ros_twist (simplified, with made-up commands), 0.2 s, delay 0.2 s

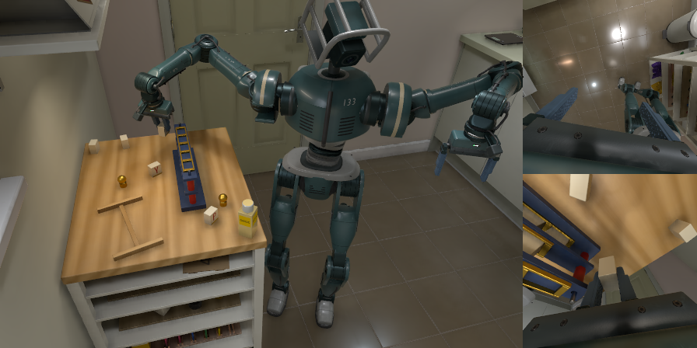R 105 -590 1108, -30 1 -95, -6 -100 1, 25. L 308 382 1209, 0 0 -100, 0 -100 0, 110. Base. Camera 1250 3 1845, -78 -15 -61, -20 98 2

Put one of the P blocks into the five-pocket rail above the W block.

right_twist: {linear: {x: 0.184, y: 0.119, z: 0.122}, angular: {x: 0.01, y: -0.03, z: 0.80}}
right_gripper: {position: 0.000}
left_twist: {linear: {x: 0.000, y: 0.000, z: 0.000}, angular: {x: 0.00, y: 0.00, z: 0.00}}
left_gripper: {position: 0.110}
cmd_vel: {linear: {x: 0.000, y: 0.000}, angular: {z: 0.00}}
